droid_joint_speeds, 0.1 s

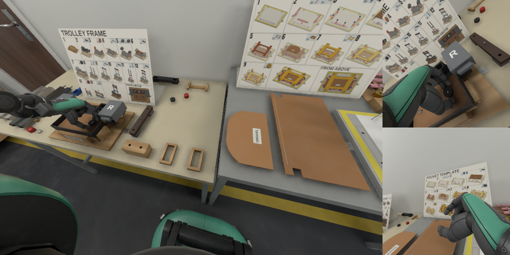R joints 3 40 40 117 108 -63 4, 471 -324 988, 26 84 -48, 90 -2 44, 17, tips 15 24 124, 15 69 126, 7 43 74, -10 40 66, -21 39 60. L joints -40 54 61 120 75 -65 -4, 391 498 825, -1 0 -100, -100 2 1, 29, tips 16 -25 124, 23 -68 125, 6 -69 125, -10 -40 66, -21 -39 60. Torso joints 157. Base. Head 14 40. Camera 184 21 1188, 57 19 -80, 24 -97 -6

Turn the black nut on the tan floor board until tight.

[0.01, 0.01, -0.02, 0.00, -0.01, 0.02, 0.01, 0.82, 0.000, 0.000, 0.000, 0.000, 0.000, 0.000, 0.000, 0.000, 0.000, 0.000, 0.000, 0.000, 0.000, 0.000, 0.000, 0.09, 0.13, -0.31, 0.47, -1.54, -0.62, 2.71, 0.70, 0.000, 0.000, 0.000, 0.000, 0.000, 0.000, 0.000, 0.000, 0.000, 0.000, 0.000, 0.000, 0.000, 0.000, 0.000, 0.000, 0.000, 0.000, 0.00, 0.00, 0.00]
